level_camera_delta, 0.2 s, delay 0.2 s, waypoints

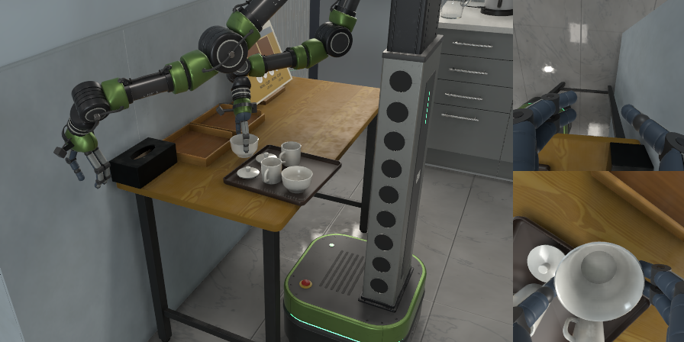R -62 741 1563, 1 100 0, -15 0 99, 83, tips 0 -50 145, 12 50 146, -12 50 147. L -451 655 1183, 4 100 2, -87 2 49, 52, tips 0 36 145, 12 -33 146, -12 -33 146. Base. Camera 826, -1 48 88, 100 3 0

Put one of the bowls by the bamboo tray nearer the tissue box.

R465517516500500501486t500514499i500487500m500488500 L500500500500500500501t500500500i500500500m500500500 B500500500
